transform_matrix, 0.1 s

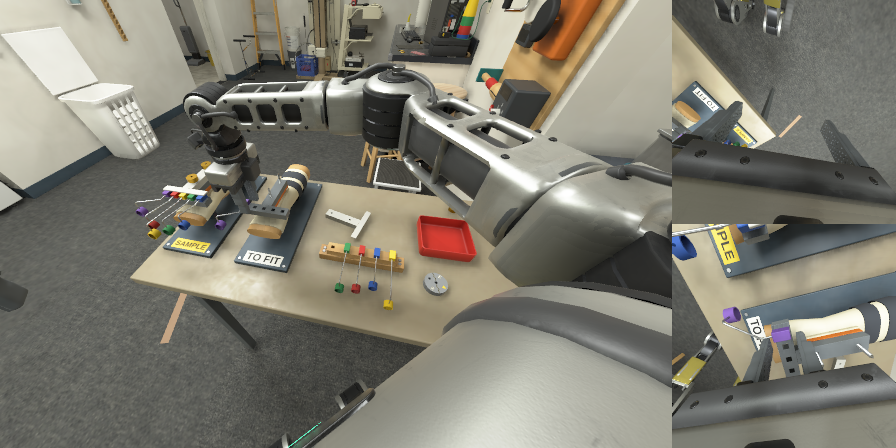R 547 -66 937, 2 -1 -100, 74 -68 3, 34. L 334 227 1095, 0 0 -100, 0 100 0, 110. Base. Head -31 47. Camera 108 -40 1284, 59 -35 -73, -51 -86 0
right matrix: 0.677 0.736 0.023 0.547 0.736 -0.677 -0.014 -0.066 0.005 0.026 -1.000 0.937; gripper: 0.034
left matrix: -1.000 -0.001 0.001 0.334 -0.001 1.000 0.001 0.227 -0.001 0.001 -1.000 1.095; gripper: 0.110
base: 0.000 0.000 0.000
head: -0.534 0.824

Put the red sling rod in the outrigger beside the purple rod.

right matrix: 0.677 0.735 0.022 0.547 0.736 -0.677 -0.013 -0.066 0.005 0.025 -1.000 0.944
